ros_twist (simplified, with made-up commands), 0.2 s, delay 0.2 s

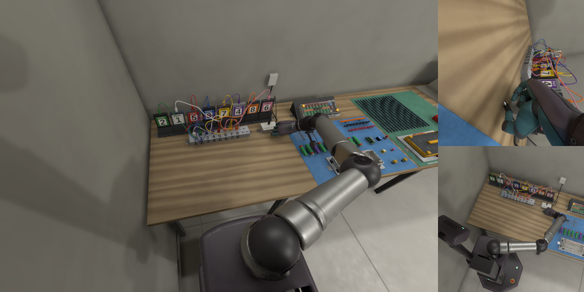R 610 -323 13, 57 0 -82, 0 100 0, 13, tips 18 27 107, 17 66 108, 6 44 75, -10 40 66, -22 39 60. Base. Camera 16 136 765, 60 -12 -79, -19 -98 0

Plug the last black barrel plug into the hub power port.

twist: {linear: {x: 0.003, y: 0.000, z: -0.004}, angular: {x: -0.02, y: 0.01, z: 0.00}}
gripper: {position: 0.014}
thumb: {thumb_x: 0.000, thumb_y: 0.000, thumb_z: 0.000}
index: {index_x: 0.000, index_y: 0.000, index_z: 0.000}
middle: {middle_x: 0.000, middle_y: 0.000, middle_z: 0.000}
ring: {ring_x: 0.000, ring_y: 0.000, ring_z: 0.000}
little: {little_x: 0.000, little_y: 0.000, little_z: 0.000}
cmd_vel: {linear: {x: 0.000, y: 0.000}, angular: {z: 0.00}}
